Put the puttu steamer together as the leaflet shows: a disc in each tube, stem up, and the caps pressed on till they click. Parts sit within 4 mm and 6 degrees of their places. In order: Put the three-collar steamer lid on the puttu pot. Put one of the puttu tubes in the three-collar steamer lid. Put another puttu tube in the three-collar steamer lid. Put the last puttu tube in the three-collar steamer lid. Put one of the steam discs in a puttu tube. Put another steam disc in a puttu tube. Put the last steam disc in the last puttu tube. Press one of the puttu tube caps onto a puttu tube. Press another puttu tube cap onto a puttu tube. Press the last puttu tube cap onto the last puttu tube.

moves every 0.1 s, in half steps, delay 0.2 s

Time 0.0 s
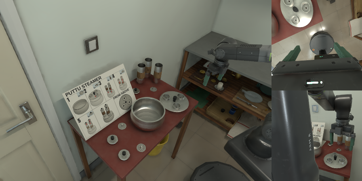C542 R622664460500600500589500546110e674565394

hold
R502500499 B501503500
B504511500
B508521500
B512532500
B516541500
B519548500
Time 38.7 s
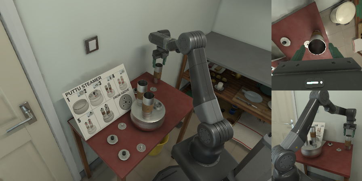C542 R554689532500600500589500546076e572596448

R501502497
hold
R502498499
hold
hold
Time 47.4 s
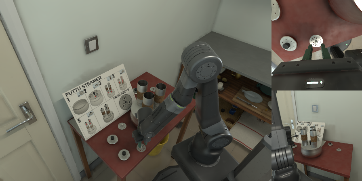C542 R520718387500600500589500546028e556575373

R496528505499500498500
R498530504
R501524502
hold
hold
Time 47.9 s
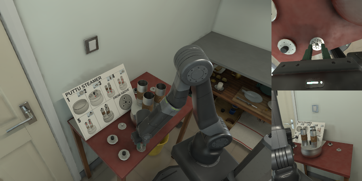C542 R519724387501600500589500546028e548579373

hold
hold
R500500500500500500472
hold
hold
hold
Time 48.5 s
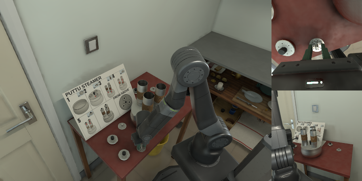C542 R519725387500600500589500546028e548579373

hold
hold
hold
hold
R503496501
R502478503
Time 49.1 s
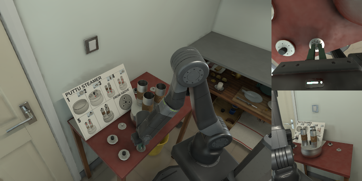C542 R519725387500600500589500546010e548579373

R502456506
R501428509
R502404513
R500392519
R500392522
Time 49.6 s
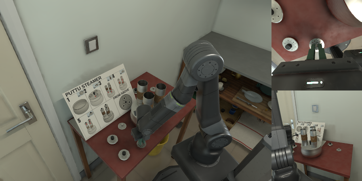C542 R519710389500600500589500546010e564571375

R500394522
R501392523
R503392527
R504394531
R504396536
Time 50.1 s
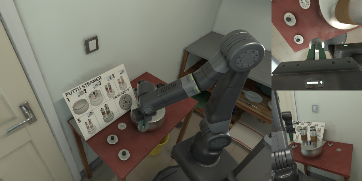C542 R519680395500600500589500546010e590565378

R506400542
R512408554
R516420568
R523446583
R526472588
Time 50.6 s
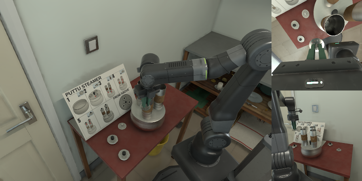C542 R521654408500600499589500546010e603564377

R522498570
R514514543
R506514520
hold
hold
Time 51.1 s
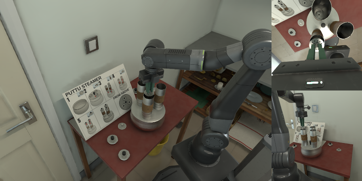C542 R526653424500600500589500546010e600564378

hold
R503508501
R503516501
R501522502
R500524500
R500528500
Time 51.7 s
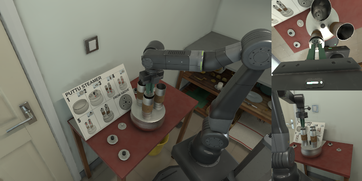C542 R526655424501600500589500546010e599564378

R500534500501500502500
R503548501
R503560501
R500562500
R500558500
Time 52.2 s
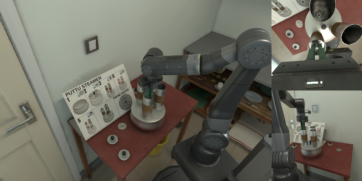C542 R526666424500600500589500546010e595565380

R502548499
R503532501
R503514501
R502504499
hold
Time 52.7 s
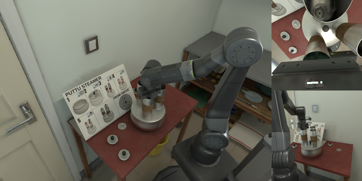C542 R526679424500600500589500546010e588565383

hold
R501498502500500500510
R501498502500500500507
hold
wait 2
R502500499
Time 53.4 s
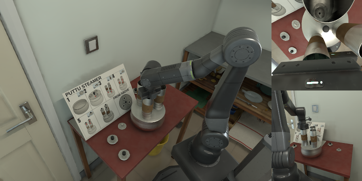C542 R526679424500600500589500546018e588565383

R502496499
R502480499
R501458502
R501430502
R500410500
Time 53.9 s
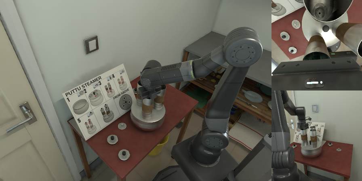C542 R526676424500600500589500546017e591565381

R499410498
R493426500500500500511
R470452505
R445478507499502498500
R424510509499504496500
